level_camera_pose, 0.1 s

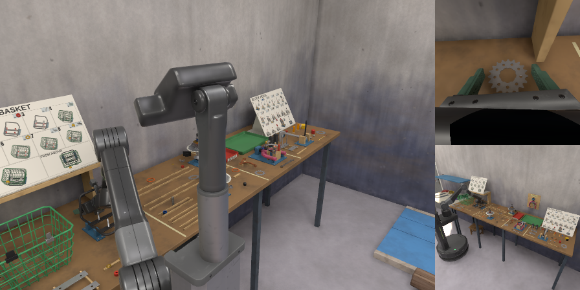R -596 793 1228, -70 49 52, 59 0 81, 90. Base. Camera 812, 0 38 93, 100 1 0
R351698557430549552559500581090 B500500500

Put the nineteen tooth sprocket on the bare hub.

hold
